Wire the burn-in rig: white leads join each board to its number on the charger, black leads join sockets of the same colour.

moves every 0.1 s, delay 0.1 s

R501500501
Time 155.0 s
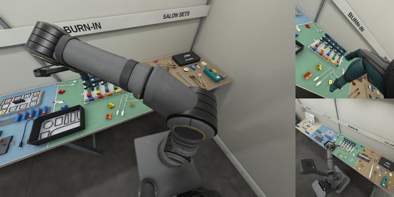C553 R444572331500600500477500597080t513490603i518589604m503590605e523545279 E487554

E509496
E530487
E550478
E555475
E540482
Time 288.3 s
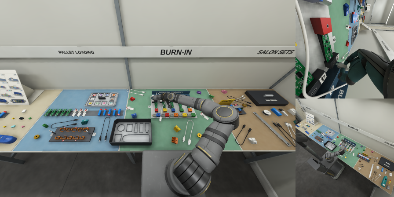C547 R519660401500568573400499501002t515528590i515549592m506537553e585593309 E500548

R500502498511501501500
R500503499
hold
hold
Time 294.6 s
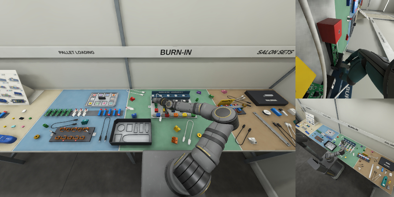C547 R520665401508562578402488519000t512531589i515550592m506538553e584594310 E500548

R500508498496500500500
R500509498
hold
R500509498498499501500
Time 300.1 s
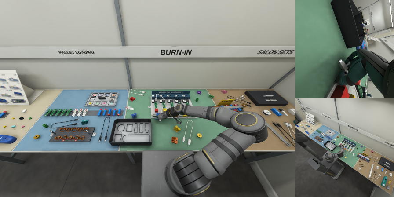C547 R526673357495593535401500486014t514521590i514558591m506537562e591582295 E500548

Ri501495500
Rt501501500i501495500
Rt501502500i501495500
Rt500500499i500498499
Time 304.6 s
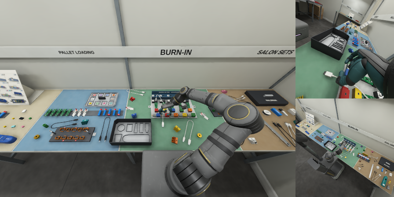C547 R531651351492593465401497517016t514519590i514559592m506537562e582573299 E500548

R502522508486508501500
R501526503
R500522500496502500500
R500513500
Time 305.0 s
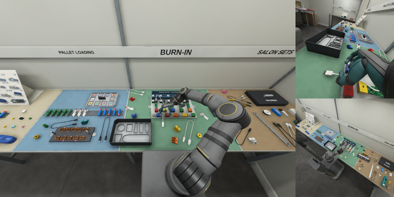C547 R532657354487586451403500525016t514519590i514559592m506537562e581580305 E500548

hold
R500502500
hold
hold
hold
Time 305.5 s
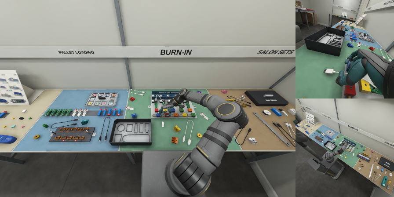C547 R532660354487586451403500526016t514519590i514559592m506537562e581582307 E500548

R499504496505496499500
R497508491510492499500
R496511487513488498500
R496512486514488498500
R496515486512489498500
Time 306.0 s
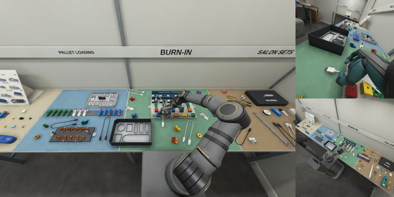C547 R531662351492591458402499518016t514519590i514559592m506537562e582581305 E500548

R496518486510491498500
R497520488
R498520491
R499517495
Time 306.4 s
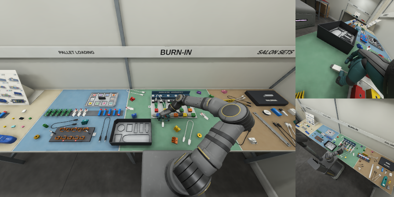C547 R530668347498595470400500506016t514519590i514559592m506537562e583580304 E500548

R499513497
R500507499
hold
hold
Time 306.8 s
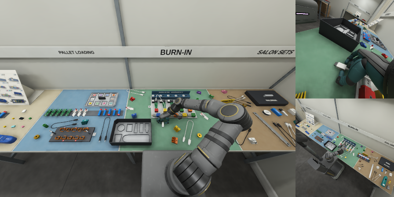C547 R530674345498595470400500506016t514519590i514559592m506537562e583582305 E500548

hold
R500500500t500505501i500495500
hold
Ri501495500
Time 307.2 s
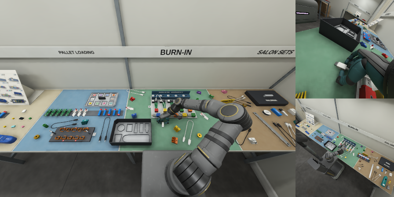C547 R530674345498595470400500506013t514521591i514557592m506537562e583582305 E500548

Ri501495500
Rt501502500i501495500
Ri500495500
Ri500499500
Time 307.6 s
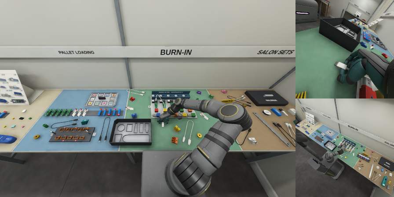C547 R530674345498595470400500506007t515525591i515551592m506537562e583582305 E500548

Rt500504497i501495497
Rt500510495i502490494m500500497
R500498500t501514492i503486491
R500489500t502515493i503485492
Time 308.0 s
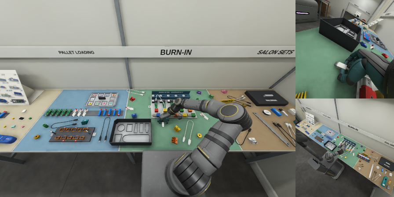C547 R530674345498595470400500506005t514526590i515550591m506537560e583582305 E500548

R500478500502500500500m500500497
R500462500507499500500i503485491
R501451500513499500500m500500497
R501444506518499500500m500500497
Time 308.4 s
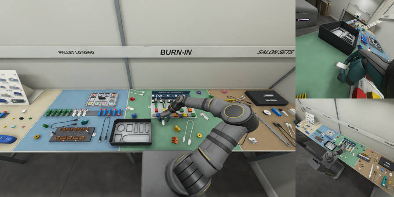C547 R530665345498597475400500506004t515526590i515549592m506537557e583578301 E500548

R502444516520499500500
R503453532521498500500
R505465546522498500500m500501498
R506479556523498500500
